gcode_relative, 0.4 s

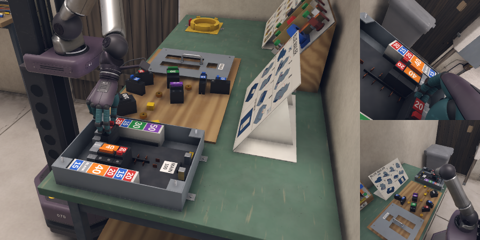R 432 -428 93, 1 -10 -100, 4 -99 10, 36, tips 15 21 124, 23 72 125, 6 72 125, -10 43 56, -22 42 51. Base. Camera 850 -1158 672, -22 80 -56, 96 27 1

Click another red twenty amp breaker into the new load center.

G91 G1 X-0.2 Y-4.6 Z-6.0 A4.0 B0.1 C-0.1 S21.3
M100 (thumb) -1.4 -0.1 -0.7
